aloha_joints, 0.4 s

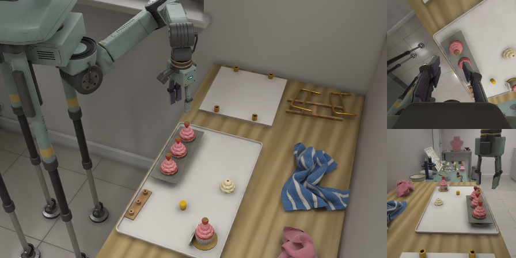R joints -51 108 63 117 60 104 58, 583 -83 997, -1 -1 -100, 74 -68 -1, 50. Torso joints 592. Camera 783 -1217 1940, -10 73 -68, 99 14 0
[-0.891, 1.892, 1.100, 2.041, 1.042, 1.811, 1.017, 0.42, 0.592]

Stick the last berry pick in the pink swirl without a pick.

[-0.934, 1.907, 1.031, 2.108, 0.986, 1.822, 0.969, 0.50, 0.592]
